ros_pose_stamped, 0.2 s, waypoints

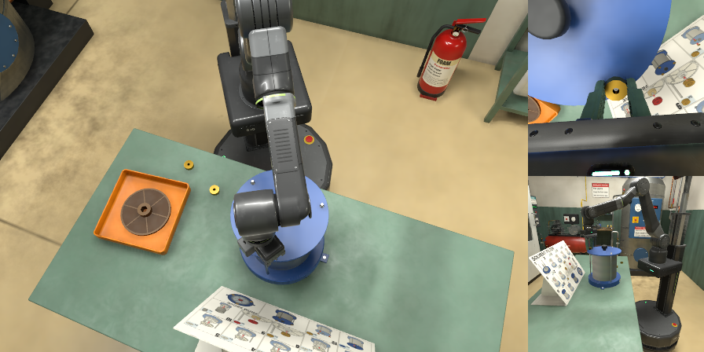R 625 -112 241, 0 0 -100, 91 42 0, 27. Base. Camera 917 -111 1170, -45 4 -89, 20 98 -6
pose: {position: {x: 0.6250, y: -0.1116, z: 0.2413}, orientation: {x: -0.538, y: -0.843, z: -0.001, w: 0.001}}
gripper: {position: 0.0269}
base: {forward: 0.0000, left: 0.0000, turn_left: 0.000}

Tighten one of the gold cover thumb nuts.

pose: {position: {x: 0.6254, y: -0.1113, z: 0.2405}, orientation: {x: -0.732, y: -0.681, z: 0.000, w: 0.001}}
gripper: {position: 0.0159}
base: {forward: 0.0001, left: -0.0001, turn_left: 0.000}
